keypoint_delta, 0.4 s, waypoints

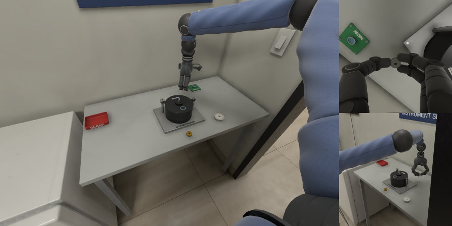R 102 482 763, 1 100 -1, -35 -1 -94, 12, tips 0 -21 158, 15 12 160, -15 14 160. Base. Head -13 43. Camera 568, 0 68 73, 100 0 0

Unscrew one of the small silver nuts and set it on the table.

R499553505506500482493501521t500509496i500494497m500492496
